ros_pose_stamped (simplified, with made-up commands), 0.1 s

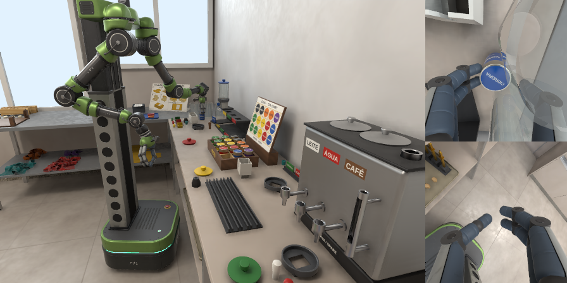R 174 -303 823, 14 -61 -78, -50 -72 48, 12, tips 0 -15 146, 12 14 147, -12 14 147. L 383 746 854, 0 0 -100, -26 97 0, 44, tips 0 31 146, 12 -30 147, -12 -30 147. Base. Camera 532 -1450 1358, -2 94 -34, 100 2 0
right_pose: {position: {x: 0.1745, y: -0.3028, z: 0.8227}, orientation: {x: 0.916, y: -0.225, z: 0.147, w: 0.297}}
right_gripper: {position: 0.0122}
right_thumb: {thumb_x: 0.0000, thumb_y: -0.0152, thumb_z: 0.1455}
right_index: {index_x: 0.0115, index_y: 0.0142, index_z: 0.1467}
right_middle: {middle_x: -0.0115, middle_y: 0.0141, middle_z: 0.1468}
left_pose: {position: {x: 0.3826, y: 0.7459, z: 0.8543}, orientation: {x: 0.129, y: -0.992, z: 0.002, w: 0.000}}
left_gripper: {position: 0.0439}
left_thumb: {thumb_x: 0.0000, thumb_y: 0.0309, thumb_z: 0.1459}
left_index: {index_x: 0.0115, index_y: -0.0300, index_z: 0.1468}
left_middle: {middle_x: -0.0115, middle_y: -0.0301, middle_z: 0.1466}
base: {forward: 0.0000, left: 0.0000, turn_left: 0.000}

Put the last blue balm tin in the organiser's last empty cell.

right_pose: {position: {x: 0.1744, y: -0.3030, z: 0.8226}, orientation: {x: 0.916, y: -0.225, z: 0.147, w: 0.296}}
right_gripper: {position: 0.0119}
right_thumb: {thumb_x: 0.0000, thumb_y: -0.0147, thumb_z: 0.1450}
right_index: {index_x: 0.0115, index_y: 0.0135, index_z: 0.1466}
right_middle: {middle_x: -0.0115, middle_y: 0.0140, middle_z: 0.1469}
left_pose: {position: {x: 0.3831, y: 0.7460, z: 0.8522}, orientation: {x: 0.129, y: -0.992, z: 0.001, w: 0.000}}
left_gripper: {position: 0.0266}
left_thumb: {thumb_x: 0.0000, thumb_y: 0.0250, thumb_z: 0.1440}
left_index: {index_x: 0.0115, index_y: -0.0253, index_z: 0.1468}
left_middle: {middle_x: -0.0115, middle_y: -0.0267, middle_z: 0.1464}
